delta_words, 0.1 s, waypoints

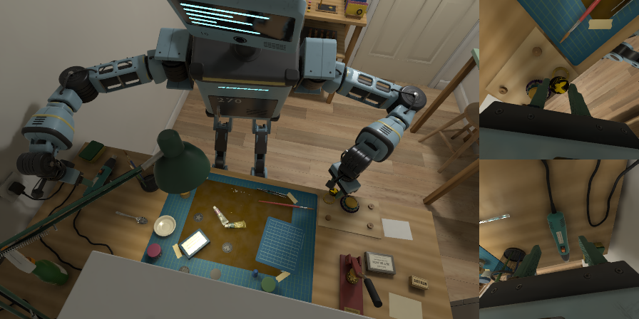R -559 877 488, 7 96 27, -97 0 25, 74. L 390 904 477, -1 100 0, -37 0 93, 37. Base. Camera 1760, 3 83 56, 100 -3 0

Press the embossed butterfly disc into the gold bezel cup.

R right 0 cw 1 L right 70 ccw 5 close 3 B500500500
